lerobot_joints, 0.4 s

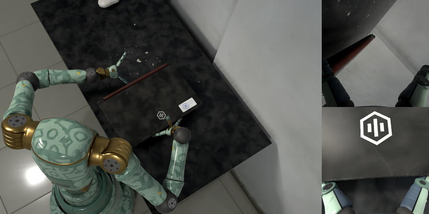R joints -24 45 33 124 -103 75 -134, 302 -307 21, 43 41 -81, 73 -69 4, 83, tips 0 -73 79, 0 73 80. L joints 71 26 -88 91 -27 -9 -45, 498 -97 91, 54 -83 -15, 61 26 75, 83, tips 0 73 79, 0 -72 81. Torso joints 271. Camera -215 -310 1382, 40 3 -91, 23 -97 7
{"right_j1.pos": -24.5, "right_j2.pos": 44.9, "right_j3.pos": 33.4, "right_j4.pos": 123.6, "right_j5.pos": -102.7, "right_j6.pos": 75.1, "right_j7.pos": -133.8, "right_grip.pos": 100, "right_thumb_x.pos": 0.0, "right_thumb_y.pos": -73.0, "right_thumb_z.pos": 79.1, "right_index_x.pos": 0.0, "right_index_y.pos": 72.9, "right_index_z.pos": 79.8, "left_j1.pos": 70.9, "left_j2.pos": 26.2, "left_j3.pos": -87.9, "left_j4.pos": 91.2, "left_j5.pos": -26.9, "left_j6.pos": -9.2, "left_j7.pos": -45.3, "left_grip.pos": 100, "left_thumb_x.pos": 0.0, "left_thumb_y.pos": 73.1, "left_thumb_z.pos": 79.0, "left_index_x.pos": 0.0, "left_index_y.pos": -72.3, "left_index_z.pos": 80.5, "t1.pos": 271.2}

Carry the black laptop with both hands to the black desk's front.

{"right_j1.pos": -5.9, "right_j2.pos": 47.8, "right_j3.pos": 9.8, "right_j4.pos": 127.4, "right_j5.pos": -116.4, "right_j6.pos": 73.9, "right_j7.pos": -115.4, "right_grip.pos": 100, "right_thumb_x.pos": 0.0, "right_thumb_y.pos": -73.4, "right_thumb_z.pos": 79.6, "right_index_x.pos": 0.0, "right_index_y.pos": 74.6, "right_index_z.pos": 77.2, "left_j1.pos": 67.8, "left_j2.pos": 30.7, "left_j3.pos": -78.1, "left_j4.pos": 81.8, "left_j5.pos": -27.5, "left_j6.pos": 6.9, "left_j7.pos": -44.5, "left_grip.pos": 100, "left_thumb_x.pos": 0.0, "left_thumb_y.pos": 72.7, "left_thumb_z.pos": 79.0, "left_index_x.pos": 0.0, "left_index_y.pos": -73.0, "left_index_z.pos": 79.8, "t1.pos": 271.6}
